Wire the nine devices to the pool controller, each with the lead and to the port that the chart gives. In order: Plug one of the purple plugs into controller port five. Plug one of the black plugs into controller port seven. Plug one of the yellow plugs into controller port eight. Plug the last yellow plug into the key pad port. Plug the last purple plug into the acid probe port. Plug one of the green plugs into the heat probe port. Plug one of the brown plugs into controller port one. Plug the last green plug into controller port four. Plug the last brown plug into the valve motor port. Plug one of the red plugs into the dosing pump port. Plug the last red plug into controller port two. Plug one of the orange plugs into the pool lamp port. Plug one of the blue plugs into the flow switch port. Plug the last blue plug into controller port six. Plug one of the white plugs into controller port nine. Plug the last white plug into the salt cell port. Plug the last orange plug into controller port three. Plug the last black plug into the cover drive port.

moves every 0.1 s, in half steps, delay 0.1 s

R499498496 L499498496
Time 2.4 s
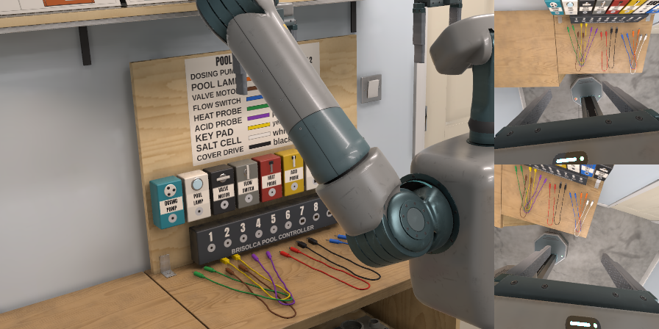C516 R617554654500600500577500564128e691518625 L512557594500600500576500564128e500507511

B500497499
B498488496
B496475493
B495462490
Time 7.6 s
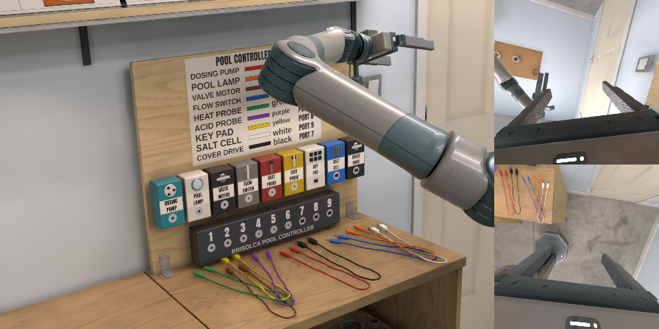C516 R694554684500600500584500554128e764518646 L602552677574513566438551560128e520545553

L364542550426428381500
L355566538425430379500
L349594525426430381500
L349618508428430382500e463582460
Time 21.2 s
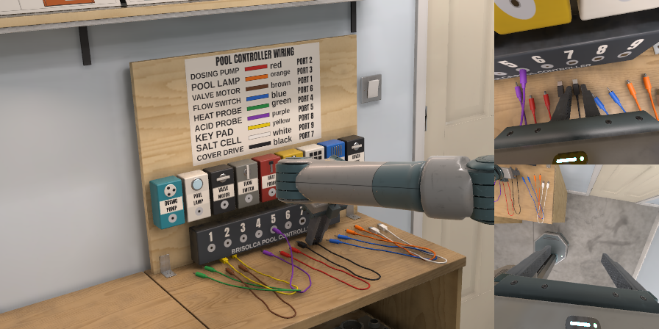C516 R694554684500600500584500554128e764518645 L541689693477591536584500554014e527608592

L499498498
L501496498
L502486493
L505470488
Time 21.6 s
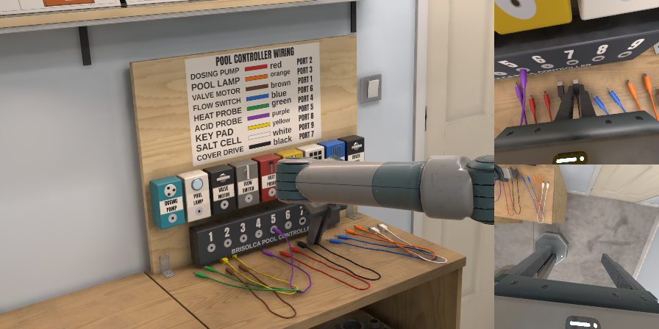C516 R694554684500600500584500554128e764518645 L541689693477591535584500554014e527608592

L507450486
L507434488e493464496
L499436504e502464508
L490446523e510470516
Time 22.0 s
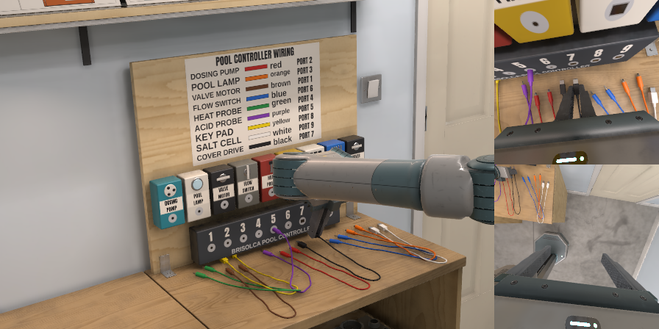C516 R694554684500600500584500554128e764518645 L542681692477590536584500554014e525603590

L483468531e516484523
L483486529
L488494518
hold
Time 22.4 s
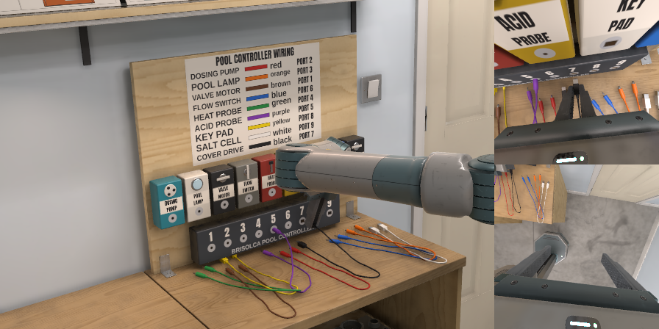C516 R695554684500600500584500554128e764518645 L540677696477591535584500554014e527601593

L498498501
hold
hold
L499498498
hold
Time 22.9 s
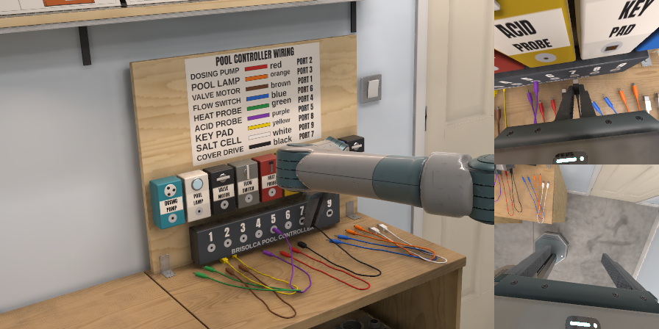C516 R694554684500600500584500554128e764518645 L539677697477591535584500554014e528601593

hold
L499496496
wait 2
L495498503498500499500
L490498509497500497500
L488498516
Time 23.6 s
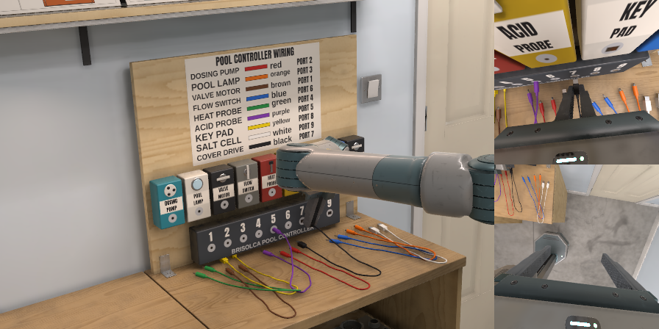C516 R694554684500600500584500554128e764518645 L539677697478591535584500554014e528601594

L486498518498500499500
L485498521
L483496523
L482498525
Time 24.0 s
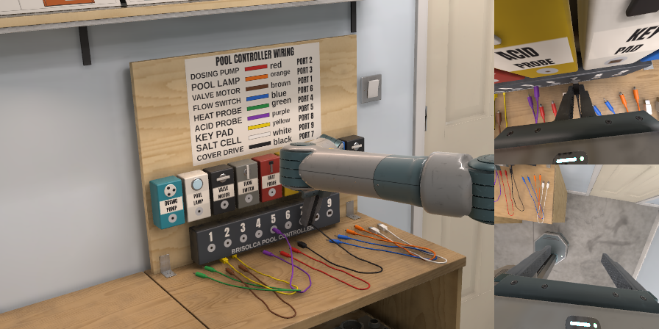C516 R695554684500600500584500554128e764518645 L537677700479592533584500554014e530601597

L481498523
L481498523
L485498514
L490498509
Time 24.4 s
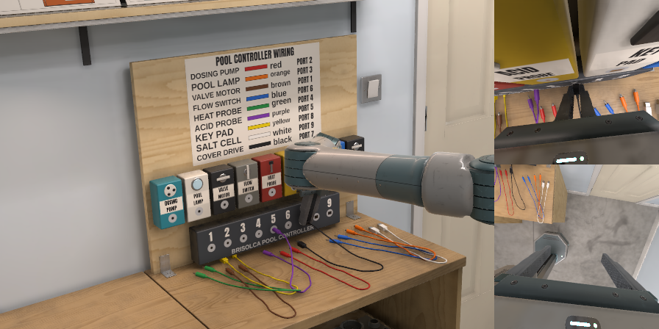C516 R695554684500600500584500554128e763518646 L536677701480593531584500554014e532602598

L492498502
L494498502
hold
hold
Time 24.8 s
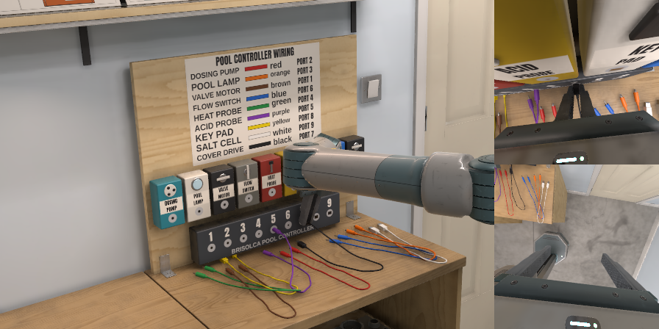C516 R694554684500600500584500554128e763518646 L536677701479592532584500554014e531602598

hold
hold
hold
L496498501502500501510
L498494499502500501509
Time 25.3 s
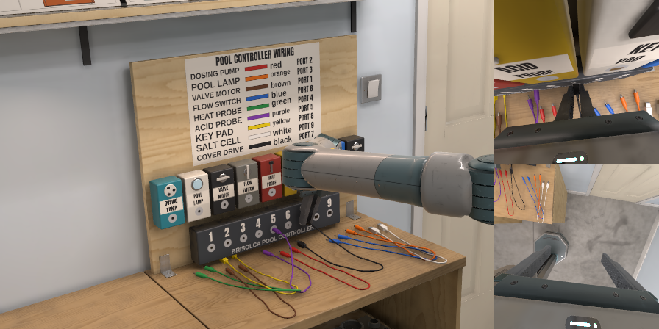C516 R695554684500600500584500554128e764518646 L536677701479592532584500554014e531602597

L504480491
L507460478502500499500e486474487
L496440460
L475434442502498499500
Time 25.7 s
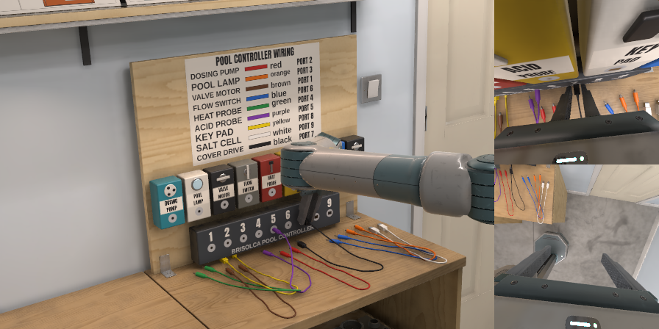C516 R694554685500600500584500554128e764518645 L537674700478592533584500554023e529598595

L442458428502496499500
L412486422500494500492
L392512418500494500500e445504415
L384522419500494500500
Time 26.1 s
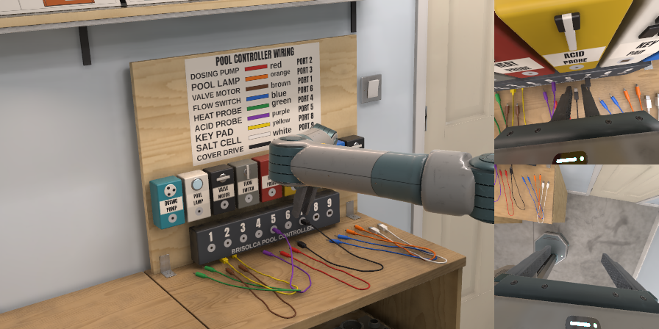C516 R695554684500600500584500554128e764518645 L528668690477591534583500556015e520596583

L382526419502494501500
L383524417502494501500
L383526417502494501500e461518415
L382526421501494502500e469514421
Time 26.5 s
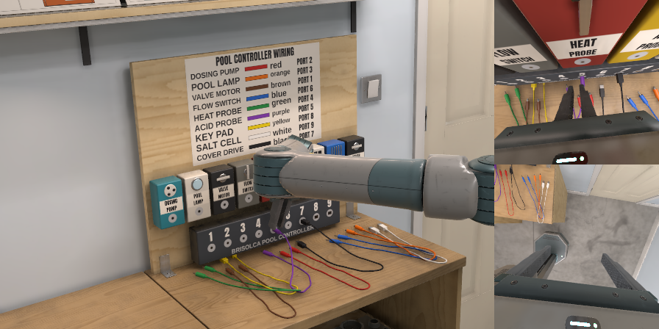C516 R694554684500600500584500554128e763518645 L512671679476591534581500558015e514598572

Re495498505 L389538432501494502500e478518438
L400548448e487524456
L428556471e495530483
L453550494
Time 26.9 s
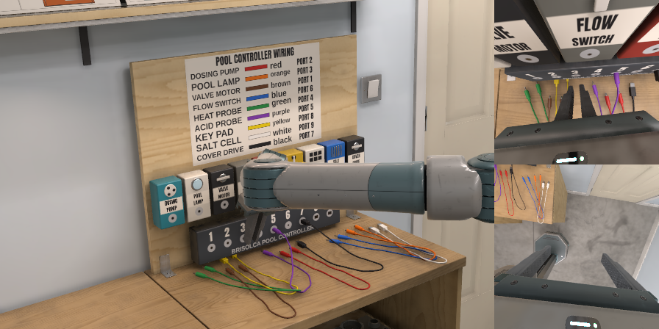C516 R694554684500600500584500554128e764518646 L492678667475591534580500561015e510601560

L480536503
L493518506
hold
hold
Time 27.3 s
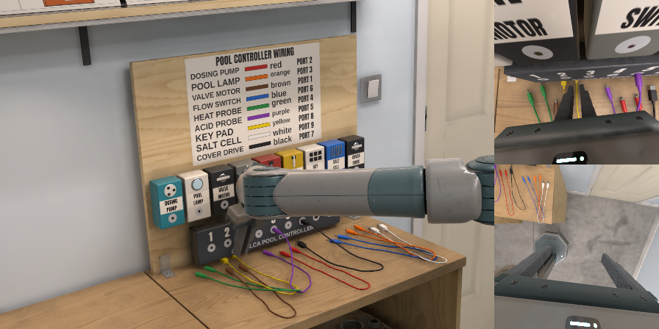C516 R694554684500600500584500554128e764518645 L488684667475591533579500561015e510604561

hold
hold
hold
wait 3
L498508501502510499500
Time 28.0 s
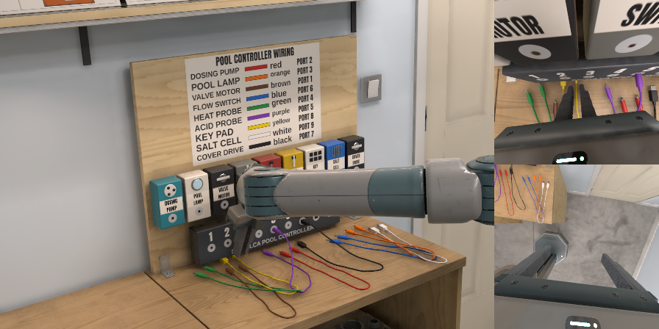C516 R694554684500600500584500554128e764518645 L488684667474591533579500561015e510604561

L495520503502520499500
L493528504500520500500
L492526508
hold
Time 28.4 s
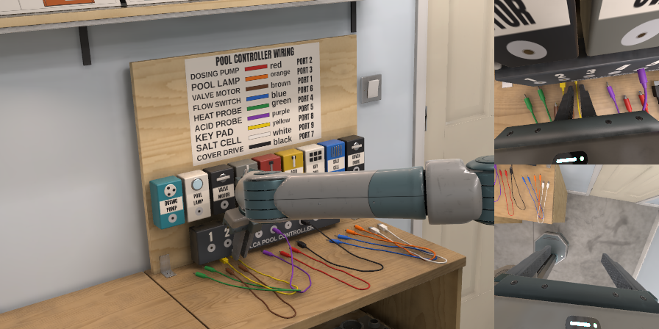C516 R694554684500600500584500554128e764518645 L487688668478591536585500553015e511606561

L499508502
hold
hold
hold
L499498498500500500485
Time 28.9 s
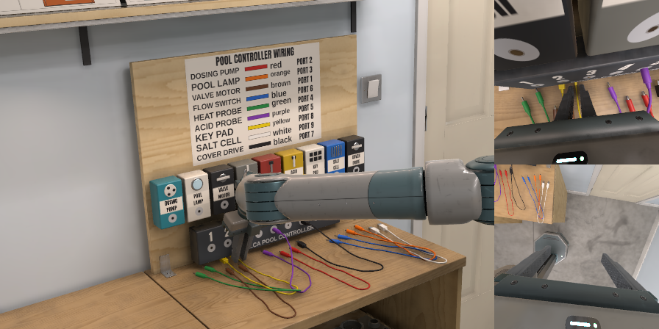C516 R694554684500600500584500554128e764518645 L487689668478591536585500553015e511607562

hold
hold
hold
L503498497
L508498492
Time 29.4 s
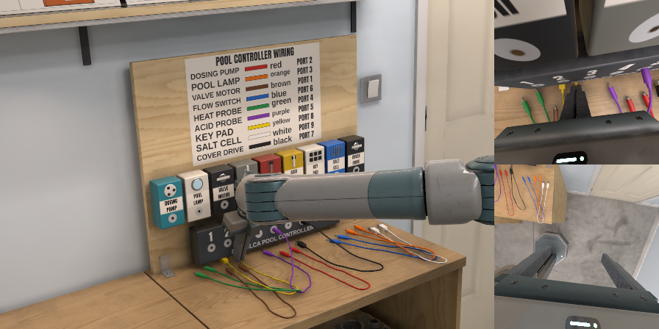C516 R694554684500600500584500554128e764518645 L486689668478591536585500553003e511607562

L514498484
L522496474
L528496464
L533496458
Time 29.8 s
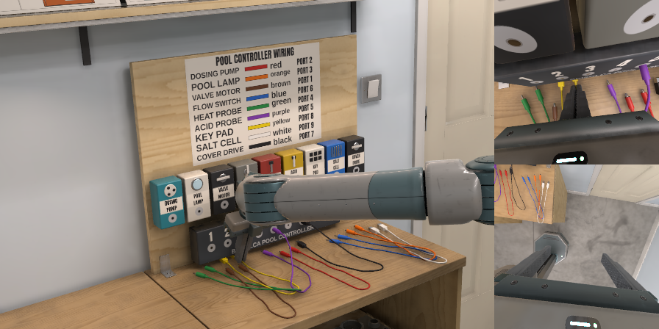C516 R694554684500600500584500554128e764518645 L488689667477591536585500553003e510607560

L536498456e489492464
L536498456
L535498458
L532500463
